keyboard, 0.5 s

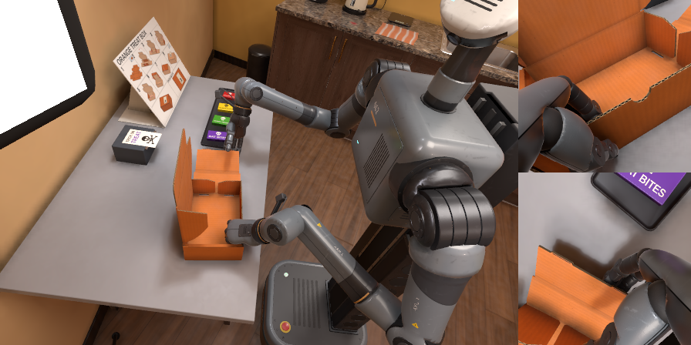R -21 712 755, -13 44 -89, -3 90 44, 64, tips 17 7 124, 27 87 125, 6 88 124, -16 87 121. L 39 774 468, 6 95 32, 100 -4 -6, 0, tips 17 -38 123, 24 -52 123, 6 -50 123, -13 -49 120. Base. Camera 804, 9 73 68, 99 -12 0

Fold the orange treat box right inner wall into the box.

R> a3 r42 s25 k8 l1 x1 L> f1 l1
